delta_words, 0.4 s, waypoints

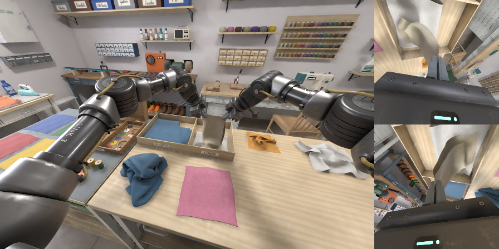R 207 364 592, -32 81 49, -20 45 -87, 2. L 101 363 618, 50 81 29, 21 -44 87, 2. Base. Camera 1450, 0 57 82, 100 0 0

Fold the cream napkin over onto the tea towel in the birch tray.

R right 6 down 25 away 21 tipaway 5 tipright 1 close 2 L right 5 down 26 away 21 tipaway 6 tipright 1 close 2 B500500500
